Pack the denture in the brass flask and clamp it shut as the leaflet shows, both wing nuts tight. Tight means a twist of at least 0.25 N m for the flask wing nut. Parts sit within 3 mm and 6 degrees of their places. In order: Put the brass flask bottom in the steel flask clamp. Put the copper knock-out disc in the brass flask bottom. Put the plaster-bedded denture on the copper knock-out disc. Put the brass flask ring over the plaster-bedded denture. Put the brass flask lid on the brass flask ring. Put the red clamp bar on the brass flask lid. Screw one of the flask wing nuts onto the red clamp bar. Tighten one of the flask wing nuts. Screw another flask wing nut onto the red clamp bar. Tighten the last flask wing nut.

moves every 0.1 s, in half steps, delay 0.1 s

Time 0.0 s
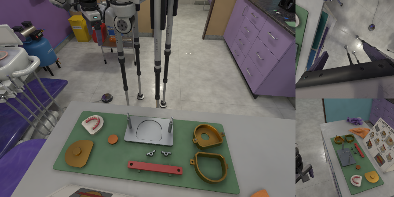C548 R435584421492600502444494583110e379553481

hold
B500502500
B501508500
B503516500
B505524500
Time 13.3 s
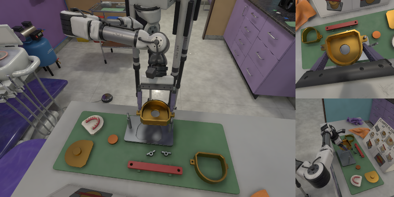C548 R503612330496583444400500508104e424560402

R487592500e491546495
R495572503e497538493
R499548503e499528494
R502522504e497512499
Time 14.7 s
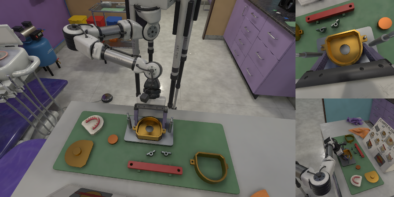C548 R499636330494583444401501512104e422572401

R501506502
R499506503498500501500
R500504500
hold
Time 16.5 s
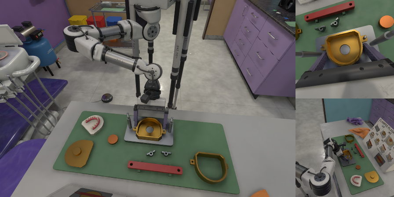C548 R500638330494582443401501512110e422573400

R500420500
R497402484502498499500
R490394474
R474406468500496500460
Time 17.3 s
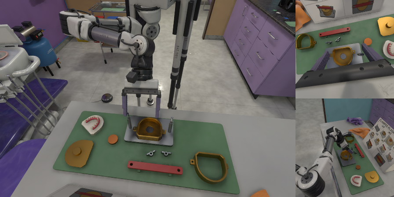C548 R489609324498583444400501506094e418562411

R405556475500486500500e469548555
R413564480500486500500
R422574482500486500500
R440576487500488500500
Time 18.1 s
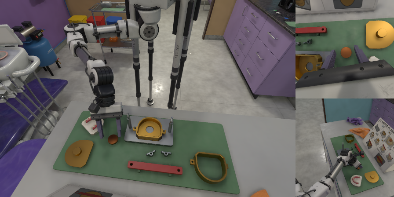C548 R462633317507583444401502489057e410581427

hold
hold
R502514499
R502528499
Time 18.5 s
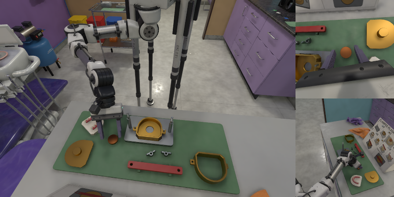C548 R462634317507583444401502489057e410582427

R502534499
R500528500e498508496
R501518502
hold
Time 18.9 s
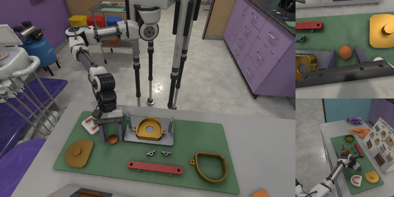C548 R462640317507583444401502489057e410584426

hold
R500500500501500502474
hold
hold
hold
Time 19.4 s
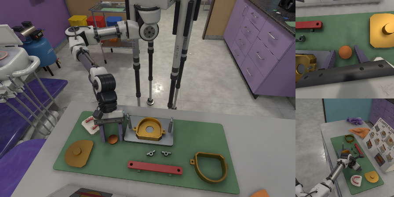C548 R462640317507583445401501489057e410584426

hold
hold
hold
hold
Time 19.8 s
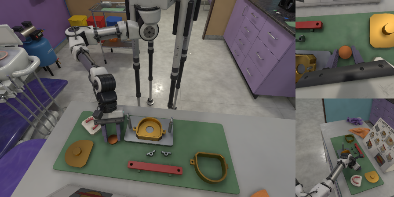C548 R462640317507583445401501489040e410584426

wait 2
R501482493
R500460482
R505438464
R517428456497502499500
R549436474497504499500
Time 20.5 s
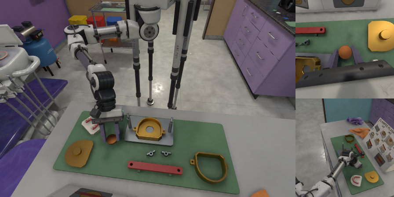C548 R462634314507583445401501489040e411581423

R580454501500506500500
R597472522501508502500e519466457
R598486532500508500500
R595500540500508500500
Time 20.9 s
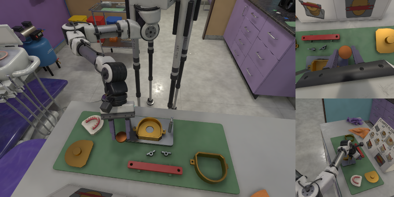C548 R476623312505583444400501493040e415574413

R592512547500508500500
R578530551
R560544551500504500500
R535546541
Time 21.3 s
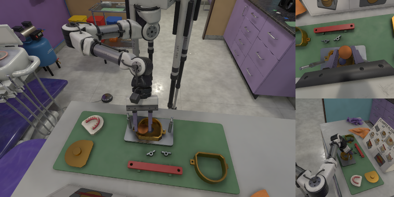C548 R495626321501583444400501498040e419573405

R518536527
R505522515
R501510506
hold
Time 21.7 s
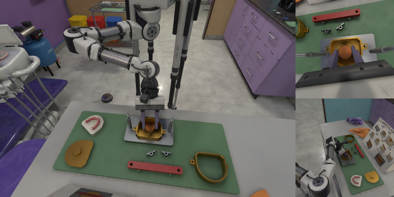C548 R500633327501583444400501499040e420577403

hold
hold
R501502502
R499506503
R499510503
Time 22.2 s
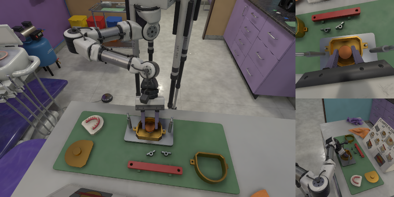C548 R500634328501583444400501499040e420577403

R498510501
R500510500
R500510500
R500510500
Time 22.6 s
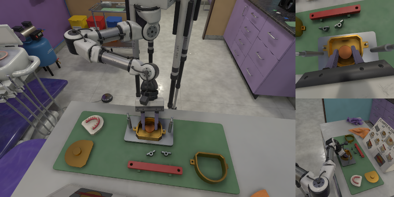C548 R500637328501583444400501499040e420578403

R500510500
R500508500
hold
hold
R500500500
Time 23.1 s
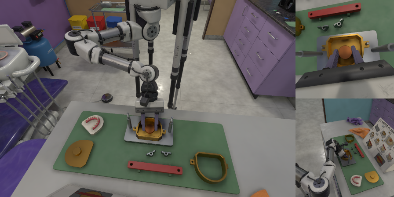C548 R500638328501583444400501499040e420580403

hold
hold
hold
R500500500500500500514
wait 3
R500492500
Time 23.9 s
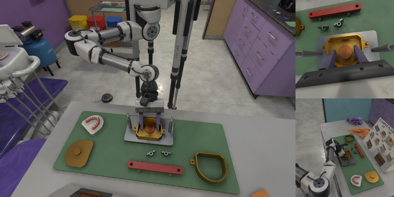C548 R500638328501583444400501499054e420580403

R499472498
R491452486
R475436461500502500500
R451432446500508500525
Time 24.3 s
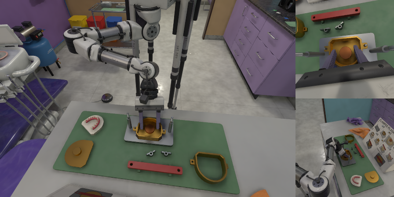C548 R499633327501583444400501499054e420577404

R423440455500518500500
R403456478502526499500
R389476505500534500500
R385490525500538500500e472488565
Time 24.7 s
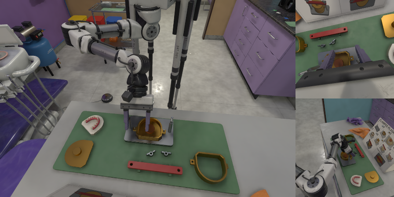C548 R485621319495583445401501510071e418571408

R384502536500540500500e473490569
R386508540501540502500
R388512543501540502500
R389516543502540499500
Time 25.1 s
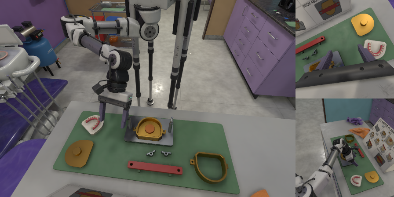C548 R461620325480583448407501537079e412570422

R395524540502538499500
R408532536501534502500e489508545
R434536525501526502500
R462530514500516500500
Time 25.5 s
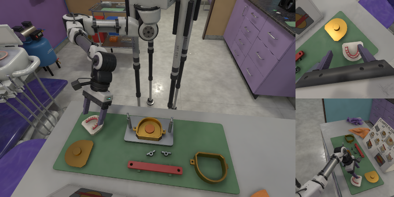C548 R440625333467584456420501560079e409572434

R485518505500508500500
hold
hold
R503518501
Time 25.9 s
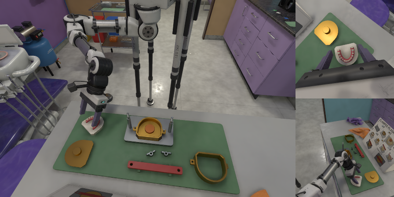C548 R435629335464584459425501566079e408574436

R504536500
R504546500
R502540499
R500524500
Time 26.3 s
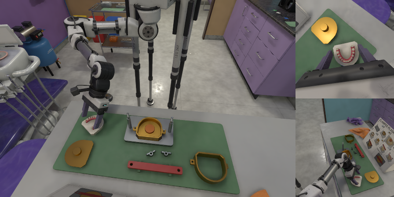C548 R435635335464584459425501567079e408577435

R500508500
hold
R500500500500500500479
hold
hold
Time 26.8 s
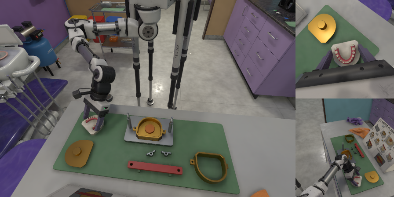C548 R435638335464584459425501566079e408578435

hold
hold
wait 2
R500500500500500500494
hold
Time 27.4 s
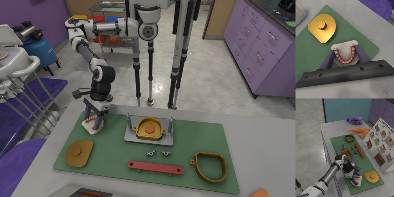C548 R435638335464584459425501566064e408578435

hold
R503480501
R505456502
R514426502
R527410500500498500500e507448492
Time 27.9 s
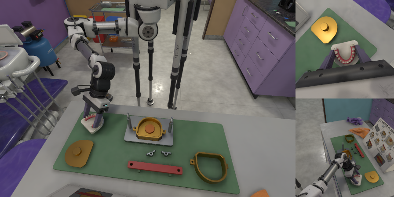C548 R436632335464584459425501566064e408576435

R549410496500490500500e510446484
R569420491500480500500
R583432488500474500500
R591440485500472500500
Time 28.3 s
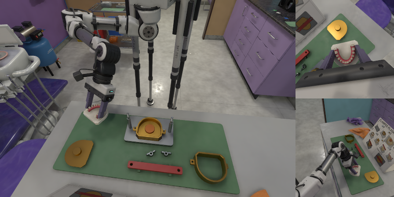C548 R447615334468584455419501559064e410567432

R596446482500470500500
R600452482499468498500e521476452
R602460481499466498500e521478452
R605468482499466498500e522484449
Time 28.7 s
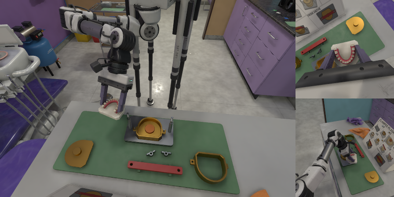C548 R467604331479584450408501540064e413561423

R607488482500466500500
R605510482500468500500
R591542485500476500500
R573568489499482498500
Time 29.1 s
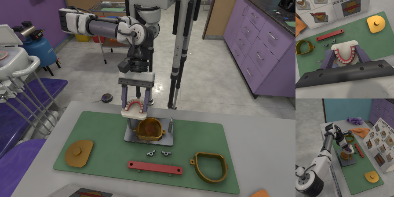C548 R489603327491584446402501518064e419560411

R550586493e516538459
R533588495500496500500e509536469
R519572498500498500500e507530479
R511548499
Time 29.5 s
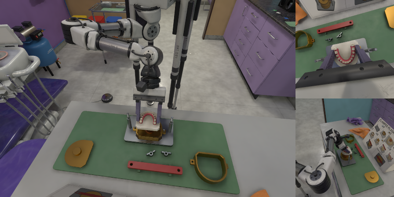C548 R498621326494584445401501512064e422567402

R505526502
R503510501
R500502500
hold
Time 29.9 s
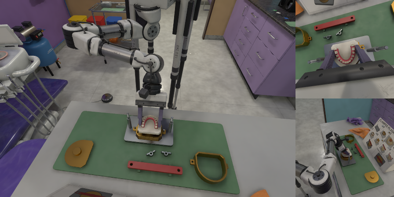C548 R499626326495584445401501512064e423570400

hold
R498502501
R498506501
R496508502
R498510501
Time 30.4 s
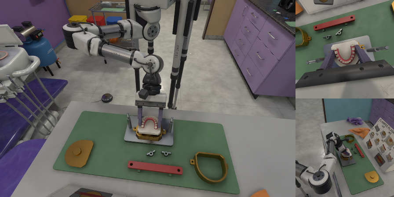C548 R499627326495584445401501512064e423571400

R499512503
R501512502
R500510500
R500510500
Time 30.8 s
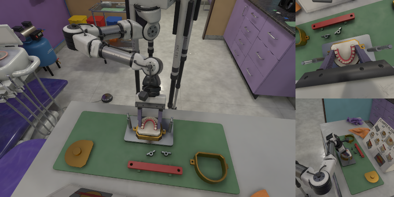C548 R499629326495584445401501512064e423572400

R500510500
R500512500
R500512500
R500510500
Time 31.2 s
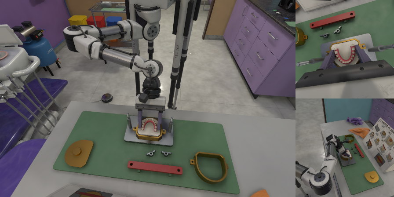C548 R499631326495584446401501512064e423573400

R501508502
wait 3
R500500500500500500500
hold
hold
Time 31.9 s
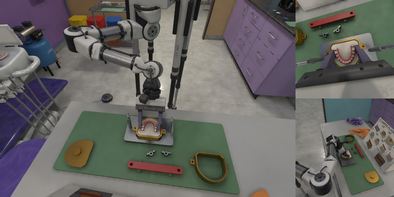C548 R499632326494583445401501512064e423574400

hold
R500500500500500500514
hold
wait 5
R500484500
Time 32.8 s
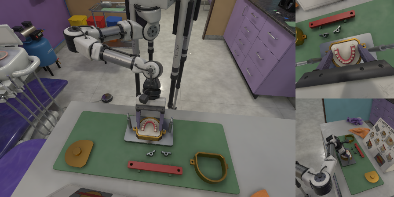C548 R499632326494583445401501512078e423574400

R501464497502500499500
R513450476508500498500
R528448448517500498532
R554464436523500498500
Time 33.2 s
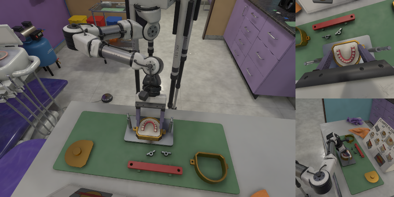C548 R500626324495585447401501512078e424571399

R575482439528500498500
R590496447528498498500e595494412
R595500449528500498500e602500417
R595506454527500496500e605504427
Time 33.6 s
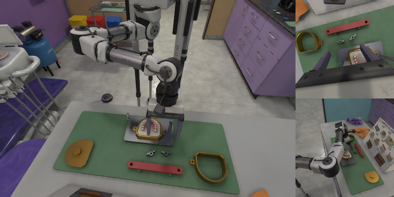C548 R513621312497593464401501511099e440568382

R596508455529500495500
R596510455528500498500
R596512455528500498500
R593520457525500497500e629516459
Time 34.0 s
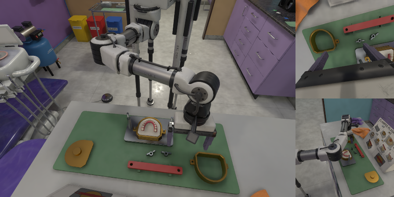C548 R533623302499599484401501512110e463570367

R587526460521500497500
R567530468513500498500
R541534480506500499500
R517524489
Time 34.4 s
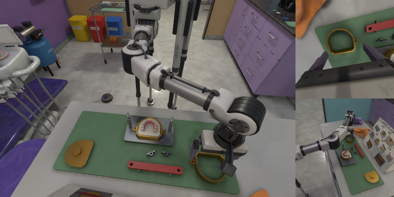C548 R551628294501600500401501511110e489574360

R505510496500500500500
hold
hold
R498512496
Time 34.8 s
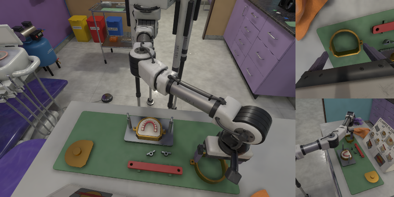C548 R553631293501600501401501511110e493576360

R497524495
R498532496
R499532498
R499530498
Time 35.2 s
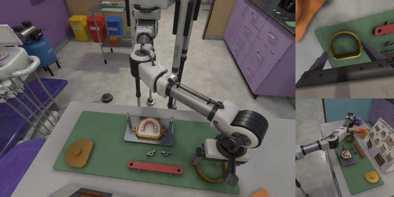C548 R553635292501600501401501511110e493579359

R500526500
R500514500
R500504500
hold
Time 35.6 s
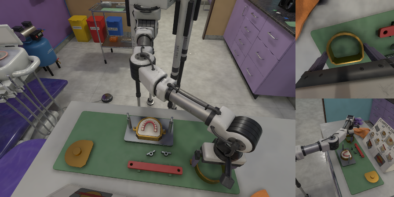C548 R553640292501600501401501511110e493581359

R500500500500502500484
hold
R500500500500500500500
hold
hold
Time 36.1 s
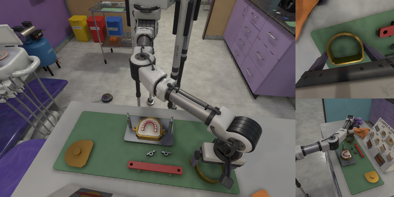C548 R553640292501600501401501512105e493581359

hold
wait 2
R498484501500514500500e495484503
R495468503500532500500
R487458504500560500500
